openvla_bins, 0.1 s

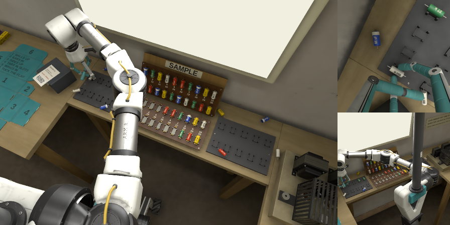R -366 -180 1065, 6 38 92, -39 86 -33, 46, tips 0 53 154, 15 9 200, -15 9 200. Base. Camera 873, -2 -47 -88

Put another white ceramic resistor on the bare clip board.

128 128 128 128 128 128 67 128 128 128 128 128 128 128 128 128 128 128 128
